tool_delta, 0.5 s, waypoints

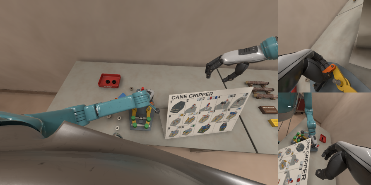R 317 313 276, 0 100 1, -89 0 45, 44, tips 15 17 124, 24 76 125, 7 76 125. L 61 584 304, 0 100 0, -39 0 -92, 14, tips 15 -31 124, 24 -60 126, 6 -61 125. Base. Head 16 57. Camera 1425, 0 84 54, 100 0 0

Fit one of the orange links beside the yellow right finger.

R500500500500501499501t501500500i500500500m500501500 L484504468500500501513t500506500i500491500m500493500
